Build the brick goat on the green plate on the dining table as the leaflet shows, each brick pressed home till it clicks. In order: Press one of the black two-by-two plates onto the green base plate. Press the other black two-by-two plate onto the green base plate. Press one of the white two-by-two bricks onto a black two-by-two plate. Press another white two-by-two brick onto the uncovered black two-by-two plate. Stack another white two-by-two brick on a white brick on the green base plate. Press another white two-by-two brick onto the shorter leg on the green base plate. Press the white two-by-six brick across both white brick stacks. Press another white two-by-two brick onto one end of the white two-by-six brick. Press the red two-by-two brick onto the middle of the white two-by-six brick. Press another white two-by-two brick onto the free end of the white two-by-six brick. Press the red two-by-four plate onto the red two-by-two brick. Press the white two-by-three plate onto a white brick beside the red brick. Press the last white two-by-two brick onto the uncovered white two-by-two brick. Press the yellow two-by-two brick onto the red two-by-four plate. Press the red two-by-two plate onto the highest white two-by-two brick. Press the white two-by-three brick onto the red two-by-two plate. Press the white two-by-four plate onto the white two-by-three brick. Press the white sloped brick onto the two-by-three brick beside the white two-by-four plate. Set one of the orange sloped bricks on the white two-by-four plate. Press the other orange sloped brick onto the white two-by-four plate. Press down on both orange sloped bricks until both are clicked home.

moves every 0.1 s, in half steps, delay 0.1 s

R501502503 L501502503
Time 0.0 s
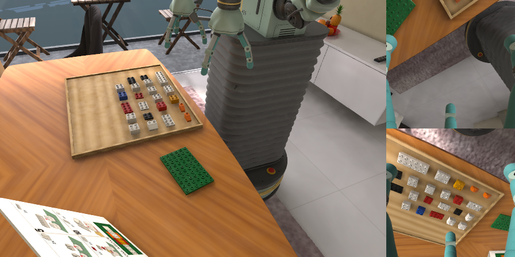C540 R493588489500600500534500406142t500418647i571541647m429541647e465542552 L524580428500600500465500594142t500582647i571459647m429459647e583505394

B501503501
B502510503
L502502501 B504521505
B507531508
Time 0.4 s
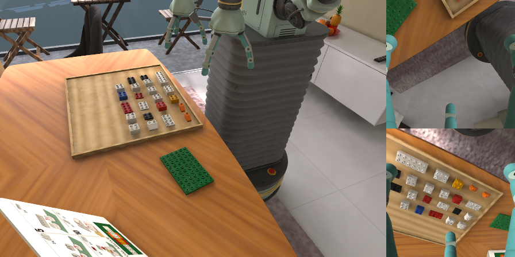C540 R494588487500600500535500406142t500418647i571541647m429541647e465542550 L525579427500600500465500594142t500582647i571459647m429459647e584505392

B509541511
B510549514
B511555515
B512559516
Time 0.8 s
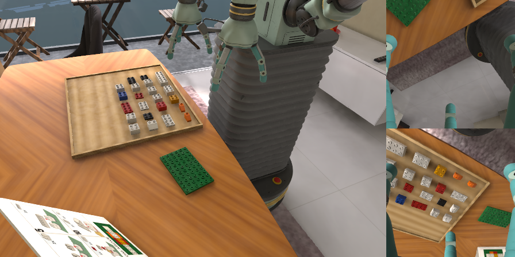C540 R498588465500600500538500408142t500418647i571541647m429541647e467542530 L531580406500600500462500592142t500582647i571459647m429459647e590505376

B513562516
B513562517
B512561517
B512558516
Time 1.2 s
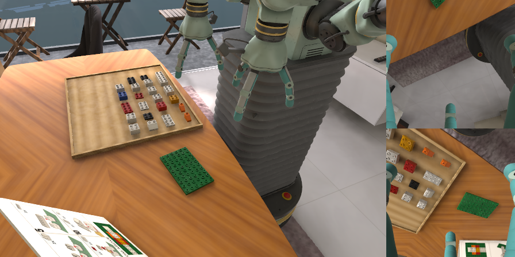C540 R505588434500600500542500409142t500418647i571541647m429541647e471542499 L541580377500600500457500590142t500582647i571459647m429459647e601505351

B511552514
B509545512
B508537510
B506528507
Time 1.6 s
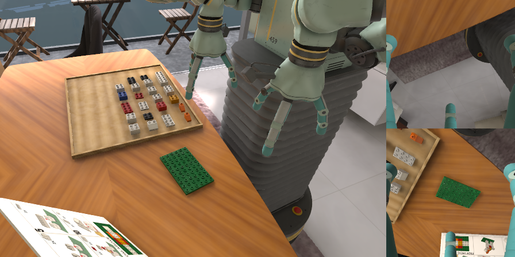C540 R513588410500600500546500411142t500418647i571541647m429541647e476542472 L551580354500600501454500589142t500582647i571459647m429459647e612505330

B504517505
hold
hold
hold
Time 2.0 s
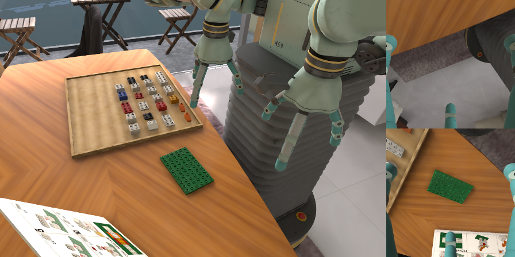C540 R515588403500600500547500412142t500418647i571541647m429541647e478542462 L553580347500600501453500588142t500582647i571459647m429459647e616505322

hold
hold
hold
hold
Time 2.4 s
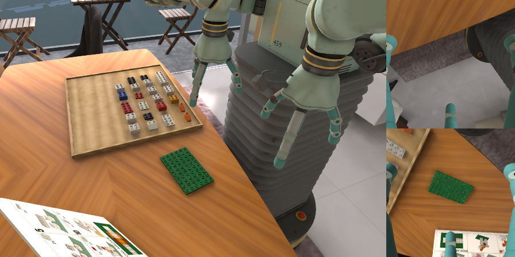C540 R515588403500600500547500412142t500418647i571541647m429541647e478542462 L553580348500600500453500588142t500582647i571459647m429459647e616505322

hold
hold
hold
hold
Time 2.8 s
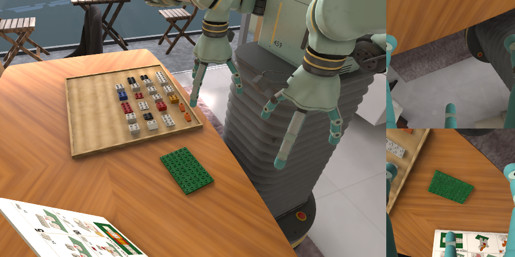C540 R514588403500600500547500412142t500418647i571541647m429541647e478542462 L553580348500600500453500588142t500582647i571459647m429459647e616505322

hold
hold
hold
hold
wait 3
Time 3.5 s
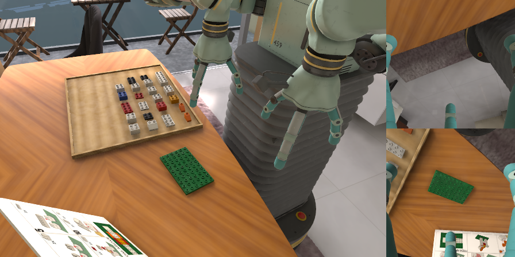C540 R515588403500600500547500412142t500418647i571541647m429541647e478542462 L553580348500600500453500588142t500582647i571459647m429459647e616505322

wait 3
R494506508t500505500i496498500m504498500 L496498494499496506500
R488512512t500512500i490494500m510494500 L493496486499492513500
R481518518i490494500m510494500 L486494477500486520500
R475524522t500510499i491495499m509495499 L484494471501484524500
R467530527t500506500i491495500m509495500 L482494466501480529500
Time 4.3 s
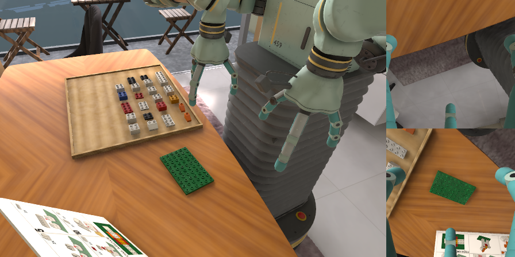C540 R512589405500600500547500412125t500429647i561535647m439535647e477543464 L552579345493600500449496586142t500582647i571459647m429459647e619507321

R460536533500502500500t500505500i490495500m510495500 L480494461500478530500
R454540537t500505500i490494500m510494500 L479492458499478532500
R450544540500502500500t500506500i490494500m510494500 L478490456498476534500
R447546543500502500500t500508500i490494500m510494500 L476490455499476537500
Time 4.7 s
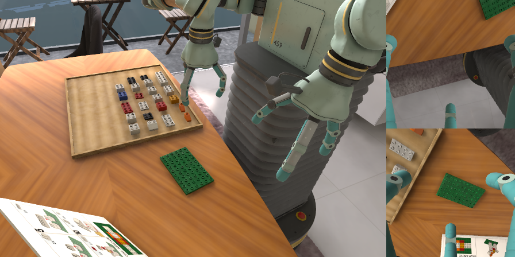C540 R506595409500600500546500411103t500437647i550529647m450529647e475546470 L548578338477597499441487579142t500582647i571459647m429459647e627513319

R446548544500504500500t500508500i490494500m510494500 L475490452499474539500
R444548544t500509500i490494496m510494496 L473490451500472541500
R444548545t500508500i490494492m510494492 L472490449500472541500
R444548545499502502500t500509500i489494488m511494488 L472490449500472541500
